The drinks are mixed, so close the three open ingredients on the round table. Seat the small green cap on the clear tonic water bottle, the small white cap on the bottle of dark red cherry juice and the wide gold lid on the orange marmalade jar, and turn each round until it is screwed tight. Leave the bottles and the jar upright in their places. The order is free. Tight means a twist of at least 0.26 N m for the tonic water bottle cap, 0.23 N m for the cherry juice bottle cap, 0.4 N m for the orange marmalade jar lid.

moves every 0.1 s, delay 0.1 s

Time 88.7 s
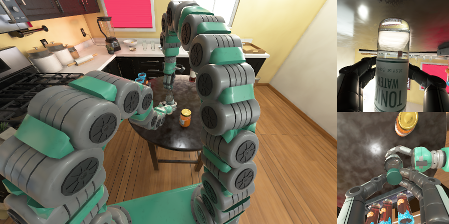C544 R500595401500600500463500407021t500482644i512521645m488519646e521519342 L501632404533534588406500535040t500528644i512469646m488473646e472552315

hold
hold
R500501500
R500503500
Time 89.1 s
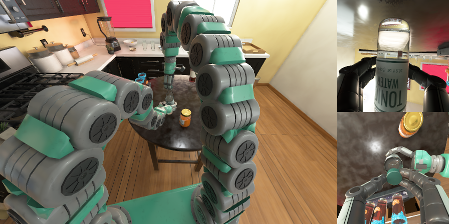C544 R500595401500600500467500406021t500482644i512521645m488519646e521519342 L501632404533534588406500535040t500528644i512469646m488473646e472551315

R500504500
R500505500t500530485i500473488
R500505500
R500505500
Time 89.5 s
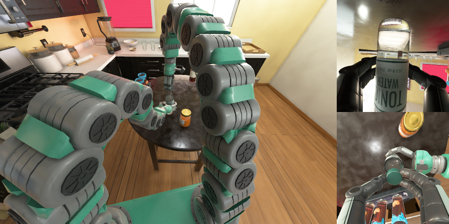C544 R500597401500600500467500406021t500482644i512520645m488519646e520520342 L501632404533534588406500535040t500528644i512469646m488473646e472551315

R500500500
hold
hold
hold
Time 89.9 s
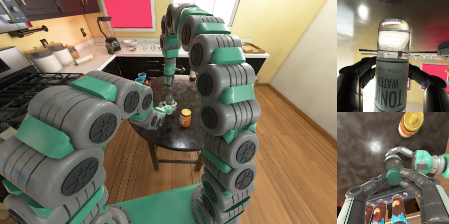C544 R500597401500600500467500406021t500481645i512520645m488519646e521520342 L501632404533534588406500535040t500528644i512469646m488473646e472552315

hold
hold
R500500500500502500500
R501501500500513500500
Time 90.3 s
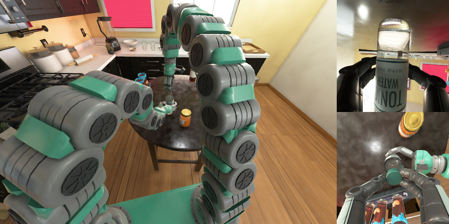C544 R500597401500600500467500406021t500481645i512520645m488519646e521520342 L501632404533534588406500535040t500528644i512469646m488473646e472552315

R501501500500527500500
R501502500500537500500
R501502500500541500500
R501501500500542500500
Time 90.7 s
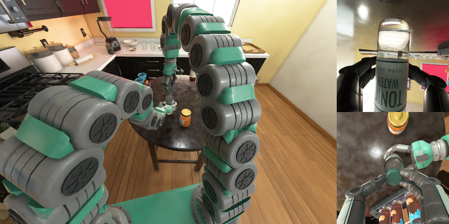C544 R501597401500600500433500426021t500481645i512520645m488519646e520520342 L501632404533534588406500535040t500528644i512469646m488473646e472552315

R501501500500543500500
R501501500500543500500
R501501499500543500500
R501501499500542499500
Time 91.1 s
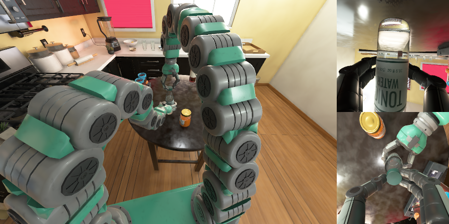C544 R501597401500600500403500477021t500481645i512520645m488519646e520520342 L501632404533534588406500535040t500528644i512469646m488473646e472552315

R500501499500542499500
R501502499500543500500
R500501499500543500500
R500501499500543500500
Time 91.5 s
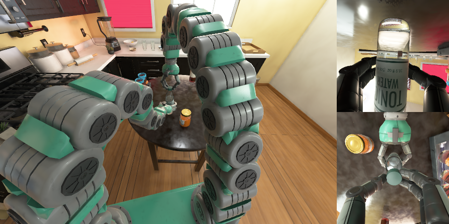C544 R501597400500600500407500536021t500481645i512520645m488519646e519519341 L501632404533534588406500535040t500528644i512469646m488473646e472552315

R500501499500543500500
R500501499500543500500
R500501500500542500500
R499500500500542499500
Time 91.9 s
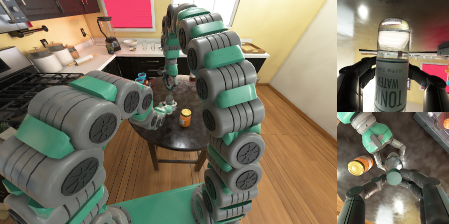C544 R501597400500600500444500583021t500481645i512520645m488519646e519519340 L501632404533534588406500535040t500528644i512469646m488473646e472552315

R500500499500543500500
R499501499500543500500
R499501499500543500500
R499501500499542500500
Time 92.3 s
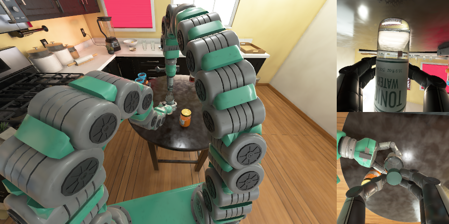C544 R501597400500600500502500600021t500481645i512520645m488519646e517520339 L501632404533534588406500535040t500528644i512469646m488473646e472551315

R499501500499542500500
R499501500500542500500
R499501500500543500500
R499501500500543500500 Lt500471489i500528490
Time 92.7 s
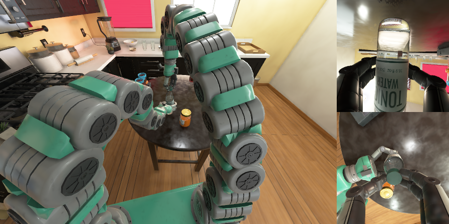C545 R500597400500600500558500582021t500481645i512520645m488519646e516520339 L501632404533534588406500535040t500528644i512469646m488473646e472552315

R499502501500542500500
R499502500500542500500
R500501501500543501500
R500501501500543501500
